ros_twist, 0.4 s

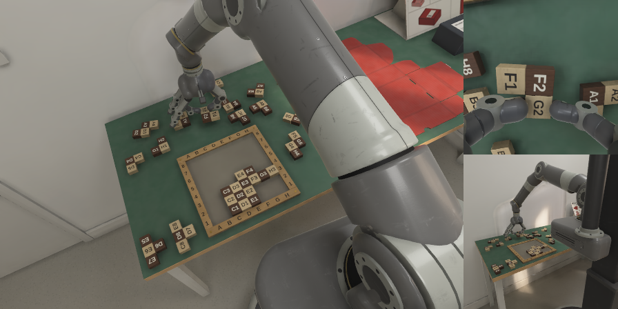R 735 138 47, 1 3 -100, 11 99 3, 21, tips 0 -25 158, 30 112 167, 0 19 160, -30 112 167. Base. Camera 43 188 775, 55 -9 -83, -33 -94 -12

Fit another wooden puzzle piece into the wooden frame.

twist: {linear: {x: -0.139, y: -0.039, z: 0.042}, angular: {x: 0.00, y: 0.01, z: -0.60}}
gripper: {position: 0.007}
thumb: {thumb_x: 0.000, thumb_y: 0.000, thumb_z: 0.000}
index: {index_x: 0.000, index_y: -0.024, index_z: 0.015}
middle: {middle_x: 0.000, middle_y: 0.000, middle_z: 0.000}
ring: {ring_x: 0.000, ring_y: -0.016, ring_z: 0.009}
cmd_vel: {linear: {x: 0.000, y: 0.000}, angular: {z: 0.000}}
